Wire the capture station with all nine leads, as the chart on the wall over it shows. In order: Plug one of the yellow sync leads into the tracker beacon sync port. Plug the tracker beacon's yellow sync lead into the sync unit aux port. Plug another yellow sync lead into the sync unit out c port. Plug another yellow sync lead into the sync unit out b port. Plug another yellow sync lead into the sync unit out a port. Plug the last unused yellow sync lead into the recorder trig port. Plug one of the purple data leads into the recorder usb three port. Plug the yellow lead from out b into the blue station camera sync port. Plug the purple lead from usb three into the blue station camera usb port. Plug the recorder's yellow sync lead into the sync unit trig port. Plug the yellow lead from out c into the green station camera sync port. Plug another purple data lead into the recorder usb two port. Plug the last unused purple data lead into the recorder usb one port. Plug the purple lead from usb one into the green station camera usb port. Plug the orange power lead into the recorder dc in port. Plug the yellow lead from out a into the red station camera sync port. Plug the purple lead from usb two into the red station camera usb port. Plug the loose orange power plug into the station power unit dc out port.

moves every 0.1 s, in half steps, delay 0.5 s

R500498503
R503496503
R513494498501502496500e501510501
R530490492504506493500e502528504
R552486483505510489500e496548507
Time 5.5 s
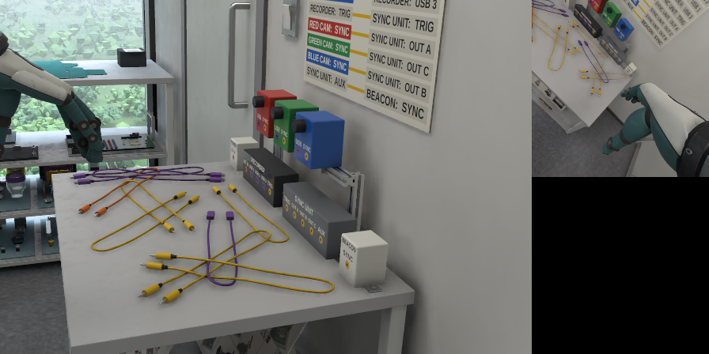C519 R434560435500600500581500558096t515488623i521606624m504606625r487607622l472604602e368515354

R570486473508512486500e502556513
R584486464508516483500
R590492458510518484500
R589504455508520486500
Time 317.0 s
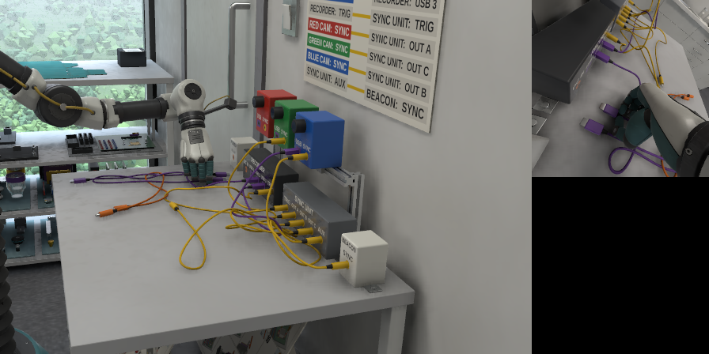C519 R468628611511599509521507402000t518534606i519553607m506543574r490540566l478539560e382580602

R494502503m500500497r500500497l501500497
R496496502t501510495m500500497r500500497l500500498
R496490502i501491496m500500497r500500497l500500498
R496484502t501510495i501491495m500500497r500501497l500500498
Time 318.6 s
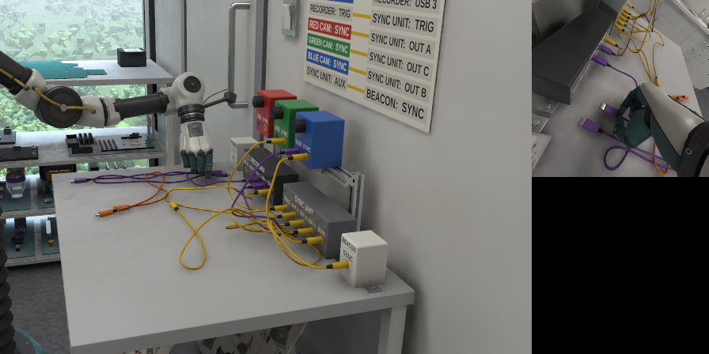C519 R468624611510599509521507402000t517537606i519552608m507544563r490542556l478542551e382580602

R523484450499490466500
R531516447502480460500
R534540461502482469500t501508496i502493496
R535544484504488482500t501509495i502491495
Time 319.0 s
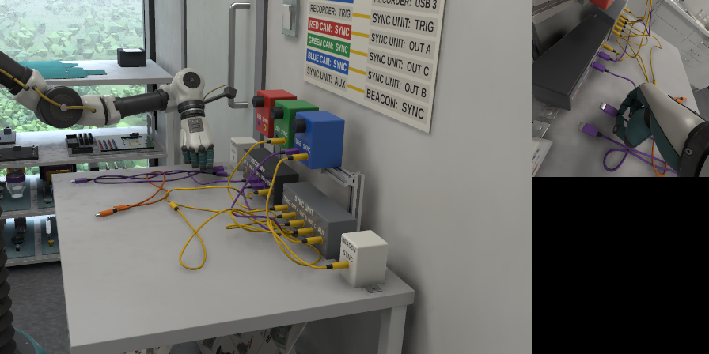C519 R469619609515599508520504402000t517537606i519552608m507544563r490543556l478542551e382581601

R533532503501494493500t501511494i501490494
R528520508t502512493i501489493
R519504509t502514492i502488491
Rt501510495i500491494m500501499
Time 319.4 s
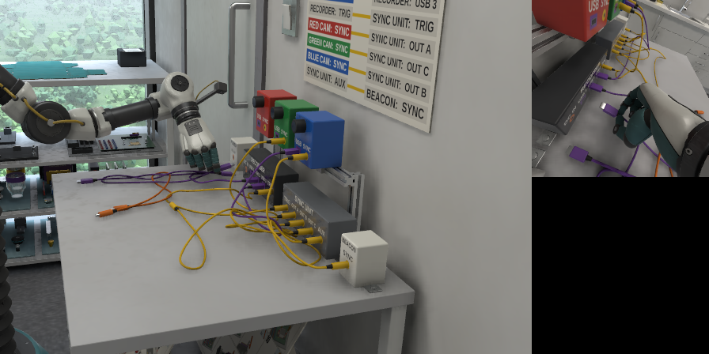C519 R476620600536593510530499405000t518537607i520552608m507544563r490543556l478542551e377589589

Rt501507496i501493496
hold
hold
hold
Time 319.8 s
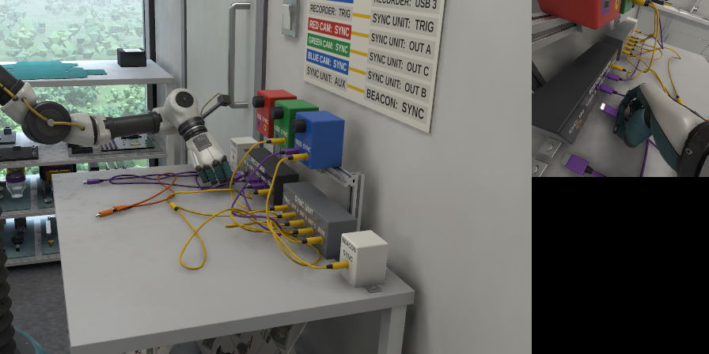C519 R482625601539592511532498405000t517538606i519552608m507544563r490543556l478542551e380587591

R497496500501506499500
R497496500503512500500
R499496501503516500500
R499496501503516500500
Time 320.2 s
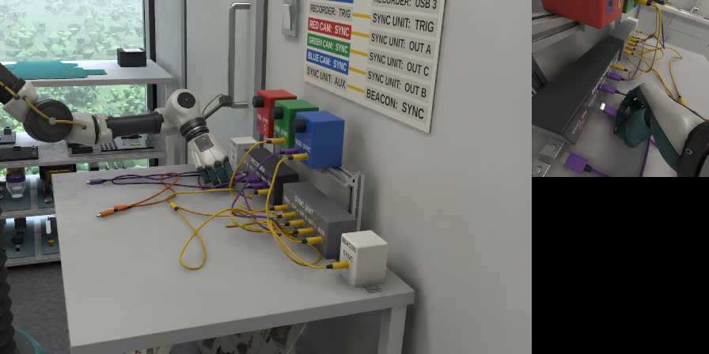C519 R482625601539591512532498405000t517537607i519552608m507545562r490543556l478542551e380586591

R501496501
R504496501500504500500
R504494501
hold
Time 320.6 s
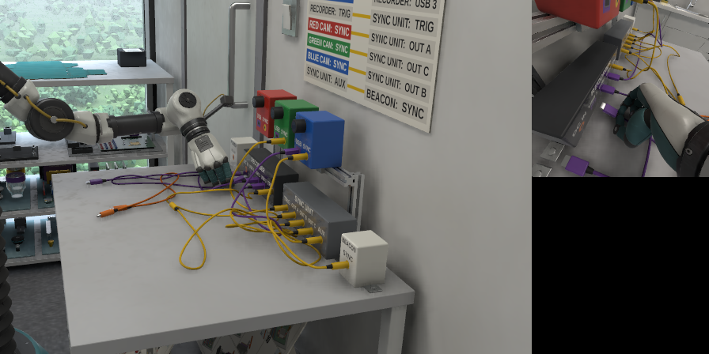C519 R482626601539591511528499404000t517537607i519552608m507545562r490543556l478542551e380586592

hold
hold
R494496500497492497500
R493494499494484497500
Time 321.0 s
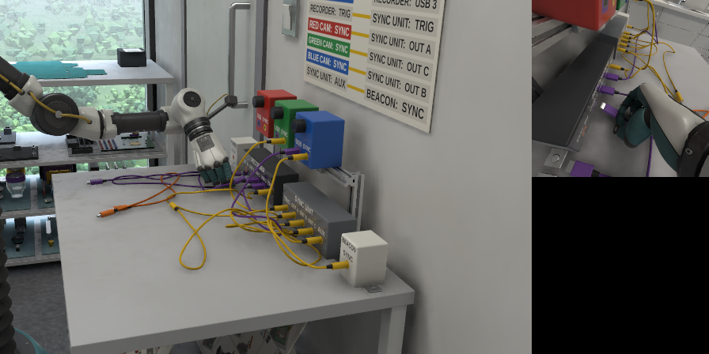C519 R484626601540591509522500402000t517537606i519552608m507545562r490543556l478542551e383583595

R491494497491480497500
R494490497491480497500
R499494501493486499500
R503494503
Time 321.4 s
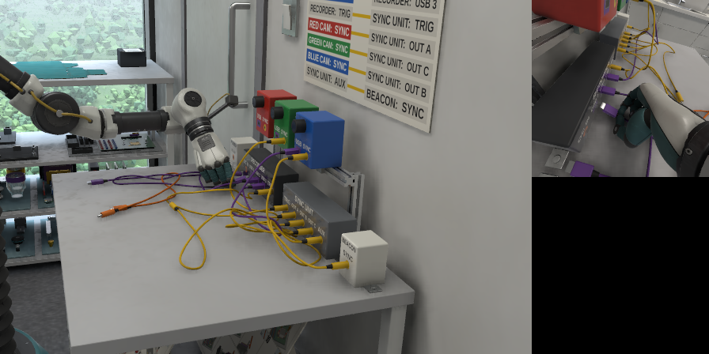C519 R484625601540591509523499403000t517537606i519552608m507545562r490543556l478542551e382583594

R503496503
hold
hold
hold
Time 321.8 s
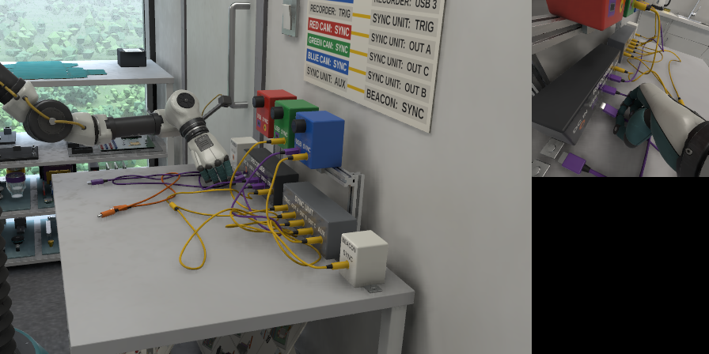C519 R483625601540591509535494407000t517537606i519552608m507545562r490543556l478542551e379587591

R500496500501500499500
R504496501503500500500
R506496503
R506494503
R504494504
R504494504
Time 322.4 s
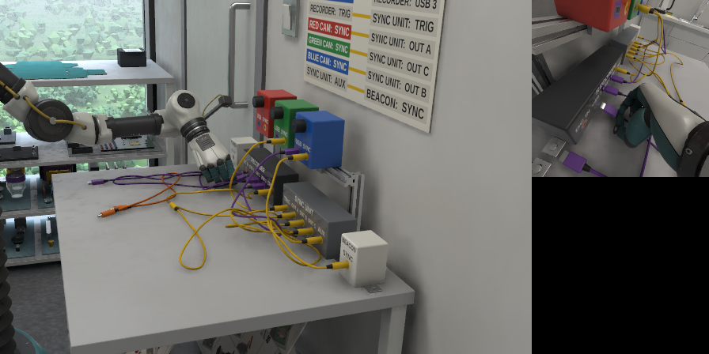C519 R484625601540591509536493407000t517537606i519552608m507545562r490543556l478542551e380586592

R503490503
R501484501t502509496i502492495m500500501
R500480503t502510495i502491494
R500480503t502512494i501489493
